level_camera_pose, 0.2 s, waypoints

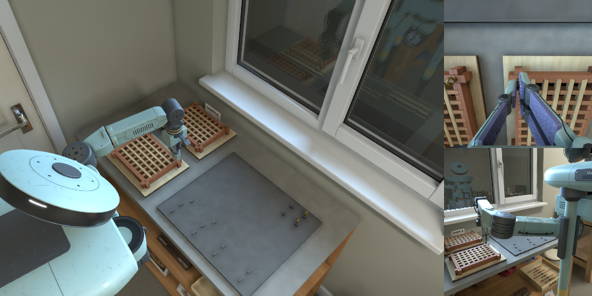R -147 1165 997, 0 100 0, -72 0 -69, 3. Base. Camera 1250, 3 75 66, 100 -4 0
R463791499500600500428500431003 B500500500

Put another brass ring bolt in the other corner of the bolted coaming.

R463793499500600500428500430000 B499500500
